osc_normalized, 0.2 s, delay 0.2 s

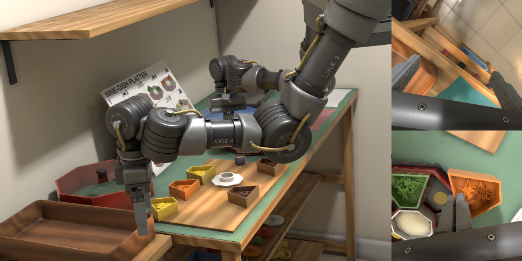R 325 -503 71, 1 1 -100, 99 13 1, 2. L 545 217 156, 0 0 -100, 0 100 0, 110. Base. Camera 412 1339 695, 1 -95 -31, -99 2 -10

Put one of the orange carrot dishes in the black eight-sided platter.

[-0.015, -0.066, -0.004, 0.004, -0.001, 0.208, 1.00, 0.000, 0.000, 0.000, 0.000, 0.000, 0.000, -1.00, 0.000, 0.000, 0.000]
